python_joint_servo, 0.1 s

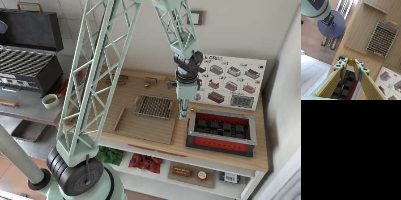R joints 24 25 132 2 22 -140, 530 -214 194, 1 1 -100, 91 41 2, 26. Torso joints 153. Base. Camera -176 -402 1054, 61 32 -72, 41 -91 -5
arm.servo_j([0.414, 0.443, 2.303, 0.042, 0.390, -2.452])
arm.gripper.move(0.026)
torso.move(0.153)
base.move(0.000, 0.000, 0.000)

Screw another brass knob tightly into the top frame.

arm.servo_j([0.474, 0.443, 2.342, -0.006, 0.358, -2.708])
arm.gripper.move(0.000)
